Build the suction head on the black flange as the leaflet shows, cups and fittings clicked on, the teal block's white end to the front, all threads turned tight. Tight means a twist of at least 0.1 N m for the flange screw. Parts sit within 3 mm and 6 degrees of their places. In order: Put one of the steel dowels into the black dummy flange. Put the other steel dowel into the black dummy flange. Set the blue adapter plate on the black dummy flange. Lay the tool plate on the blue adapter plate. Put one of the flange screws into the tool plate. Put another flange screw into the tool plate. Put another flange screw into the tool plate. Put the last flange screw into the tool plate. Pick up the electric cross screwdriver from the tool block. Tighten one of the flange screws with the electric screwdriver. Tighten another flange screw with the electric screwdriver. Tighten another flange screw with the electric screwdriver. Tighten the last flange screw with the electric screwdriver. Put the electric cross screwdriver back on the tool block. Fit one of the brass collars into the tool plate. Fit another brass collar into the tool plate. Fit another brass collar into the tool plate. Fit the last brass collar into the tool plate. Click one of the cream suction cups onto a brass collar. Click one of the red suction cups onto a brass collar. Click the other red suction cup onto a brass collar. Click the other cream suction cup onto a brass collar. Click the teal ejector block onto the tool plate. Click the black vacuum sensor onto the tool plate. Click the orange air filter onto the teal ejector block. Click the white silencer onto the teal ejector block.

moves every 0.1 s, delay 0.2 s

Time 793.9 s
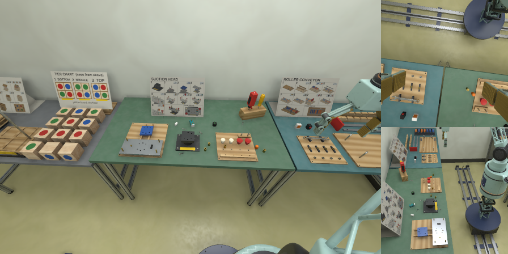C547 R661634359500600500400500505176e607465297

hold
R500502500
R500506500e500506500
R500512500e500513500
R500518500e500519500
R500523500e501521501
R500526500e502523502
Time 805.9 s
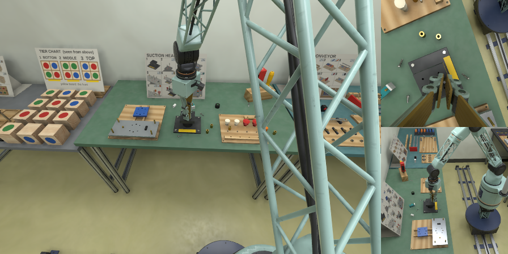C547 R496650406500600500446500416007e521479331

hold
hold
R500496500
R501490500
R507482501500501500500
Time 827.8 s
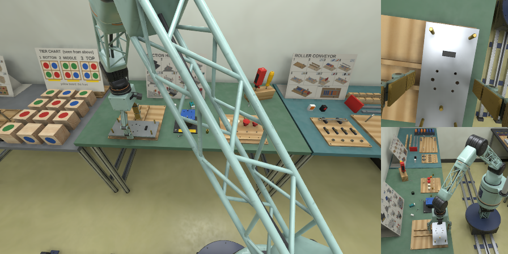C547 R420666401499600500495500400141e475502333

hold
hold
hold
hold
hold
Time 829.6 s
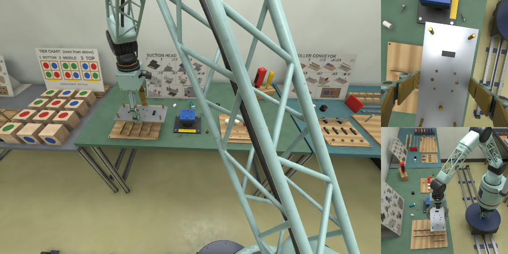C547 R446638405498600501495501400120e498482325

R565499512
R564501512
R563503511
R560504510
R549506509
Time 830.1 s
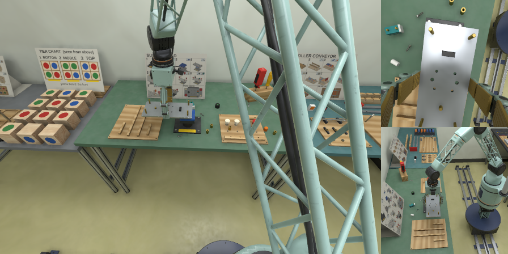C547 R477639411498600500495500400120e516478328

R536508506500500497500
R519510503
R506509501
R500505500
R499500500
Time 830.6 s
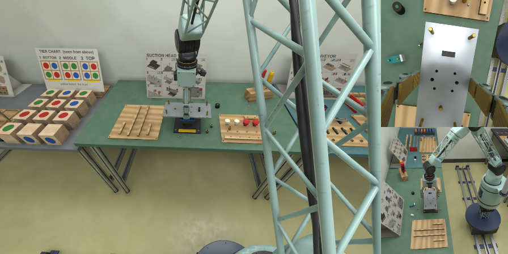C547 R496644414500600500495500400120e523479332

R499498500
hold
hold
R500500500500500501500
R500502500
R500503500500500501500
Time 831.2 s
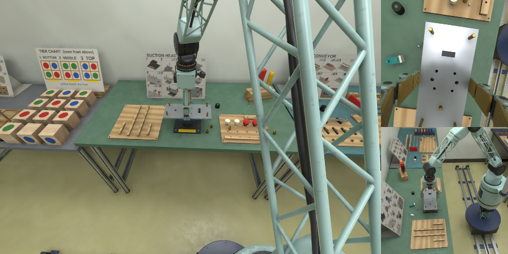C547 R496645414500600500495500400120e522479332

R500502500
R500502500
R500503500
R500503500
R500502500
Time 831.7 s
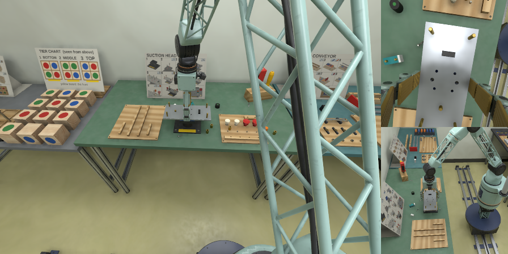C547 R496648414499600500495500400120e522481334

R500502499
R500502499
hold
R500500500
hold
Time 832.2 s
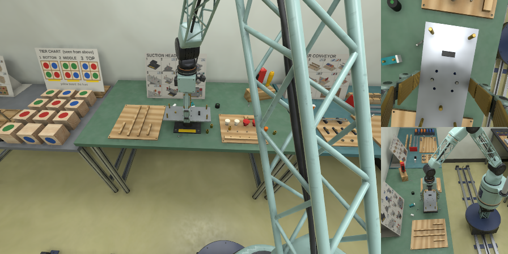C547 R496650414499600500495500400120e522481335

hold
R500498500
hold
hold
hold
R500500500500500500510
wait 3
R500499500
R500495500
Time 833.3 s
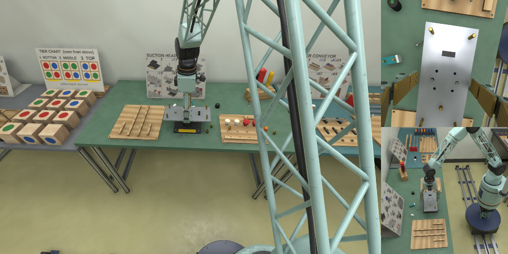C547 R496650414499600500495500400130e522481335

R500489502500501500492
R499484506500503500500
R498484512500505500472
R496489519500508500500
R495495525500511500460
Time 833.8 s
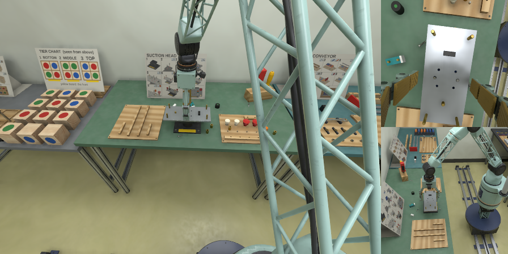C547 R495643418499600500490500401130e522480333

R494499528500513501460
R494499529501513501460
R495500529501512501460
R494502529501512501460
R494504529501513501460
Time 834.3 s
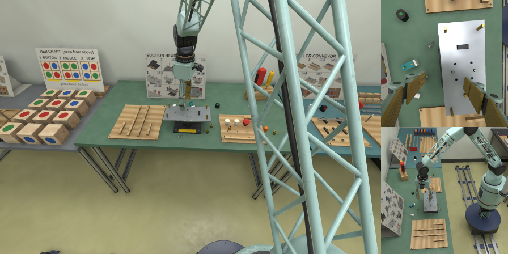C547 R493642431498600500469499405084e521486341

R494512526501512500460
R495527523502510500470
R496539517502507501500
R498541508
R500535502502501501500
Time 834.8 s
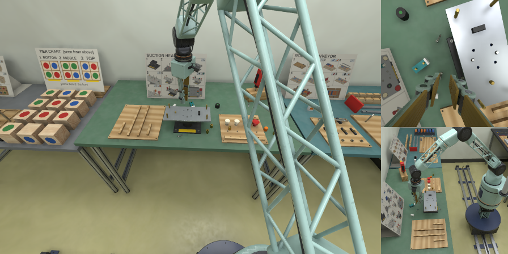C547 R490652444498600500451499413025e519498352

R500524499
R500514499
hold
R500501500
hold
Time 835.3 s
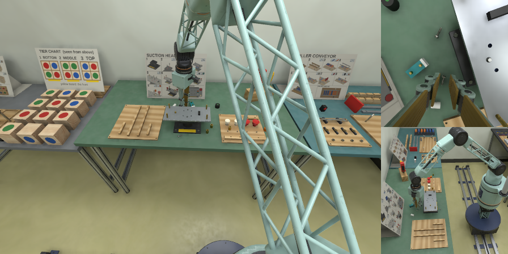C547 R490664444497600501450500413025e518503356

hold
R501503500500502500500
R502505500500504500500
R505511498500504499500
R507514496500504499500
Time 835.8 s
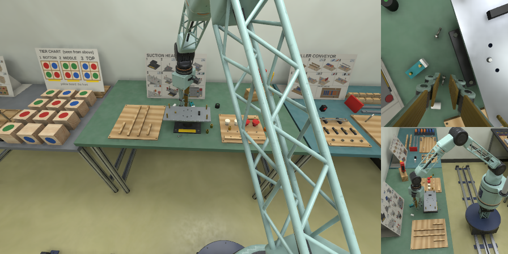C547 R490665444497600501448500415025e518504357

R506514496
R505509497
R503505498
hold
hold
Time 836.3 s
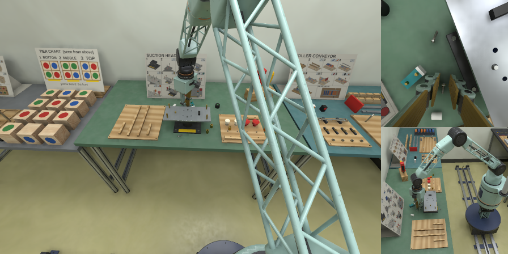C547 R493670443498600502445500417025e518505358

R500500500500500500490
R500500500500500500475
hold
hold
hold
hold
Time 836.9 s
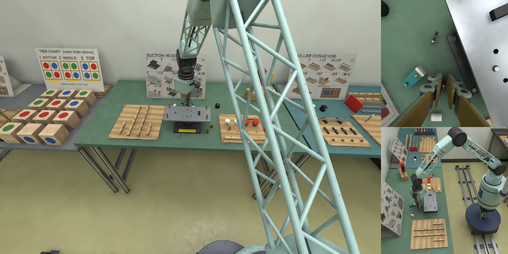C547 R493670443498600502445500417010e518505358

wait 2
R497496502
R495490503
R493483504
R492478505
R494475504
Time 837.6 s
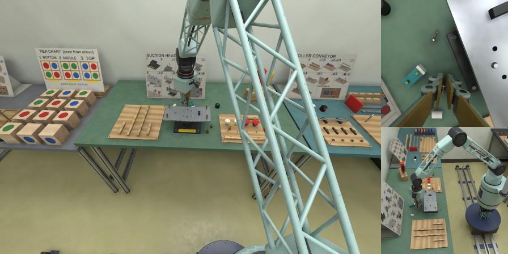C547 R492667443498600502445500417010e518504357

R498473502
R500466500
R500458499499499499500
R501454494494494492500
R503457489490488484500
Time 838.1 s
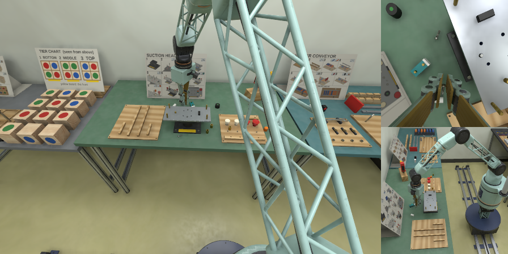C547 R490652445498600502445501416010e519497350

R505471486487484477500
R506483484488482473500
R506495484489482471500
R505496482491481470500
R505498483494480470500
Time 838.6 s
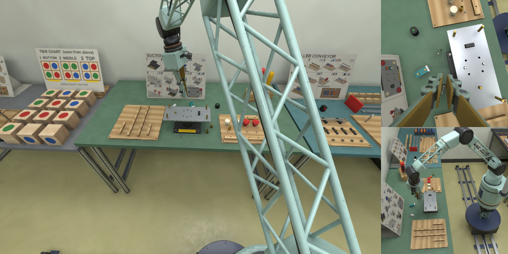C547 R492635437534593489471500404010e505501350

R505498483497479470500
R505499483500478470500
R505500484502477471500
R504501484503477473500
R504501484505476474500
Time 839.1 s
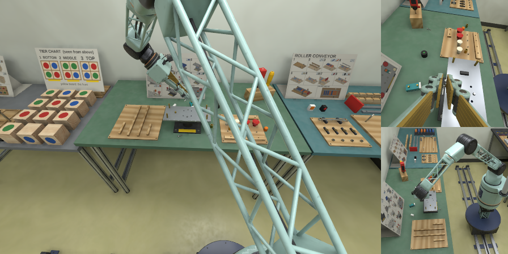C547 R496634428575565508509501400010e483507343

R504502484507474476500
R504503484508473479500
R504504484508473482500
R503505485508475485500
R502508487507479489500
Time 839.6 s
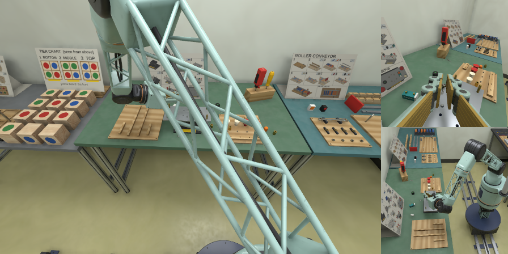C547 R498634421582531548550502413010e468508333

R501510490506484493500
R501512495503492496500
R501512499
R500508500
R500503500
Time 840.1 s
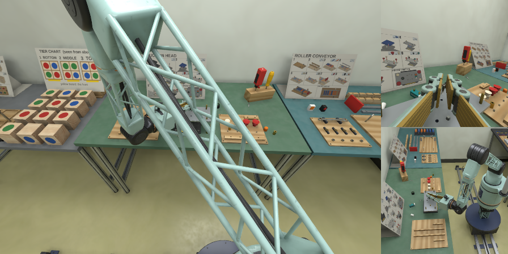C547 R499640416566514574574500433010e462514333

hold
hold
hold
hold
R499502500
